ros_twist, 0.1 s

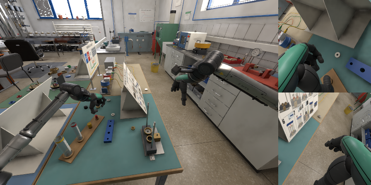R 518 -267 246, 0 0 -100, 100 0 0, 96, tips 15 -12 123, 21 106 124, 4 106 125, -13 107 122, -28 104 102. L 617 150 113, -1 0 -100, -86 51 0, 19, tips 17 -23 106, 17 -71 108, 6 -43 75, -10 -40 66, -21 -39 60. Base. Head -8 29. Camera 120 -13 540, 83 -12 -54, -14 -99 1

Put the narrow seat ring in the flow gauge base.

right_twist: {linear: {x: 0.000, y: 0.000, z: 0.000}, angular: {x: 0.00, y: 0.00, z: 0.00}}
right_gripper: {position: 0.096}
right_thumb: {thumb_x: 0.000, thumb_y: 0.000, thumb_z: 0.000}
right_index: {index_x: 0.000, index_y: 0.000, index_z: 0.000}
right_middle: {middle_x: 0.000, middle_y: 0.000, middle_z: 0.000}
right_ring: {ring_x: 0.000, ring_y: 0.000, ring_z: 0.000}
right_little: {little_x: 0.000, little_y: 0.000, little_z: 0.000}
left_twist: {linear: {x: 0.122, y: -0.109, z: -0.162}, angular: {x: -0.02, y: 0.03, z: 0.06}}
left_gripper: {position: 0.019}
left_thumb: {thumb_x: 0.000, thumb_y: 0.000, thumb_z: 0.000}
left_index: {index_x: 0.000, index_y: 0.000, index_z: 0.000}
left_middle: {middle_x: 0.000, middle_y: 0.000, middle_z: 0.000}
left_ring: {ring_x: 0.000, ring_y: 0.000, ring_z: 0.000}
left_little: {little_x: 0.000, little_y: 0.000, little_z: 0.000}
cmd_vel: {linear: {x: 0.000, y: 0.000}, angular: {z: 0.00}}
head: {pan: 0.00, tilt: 0.00}
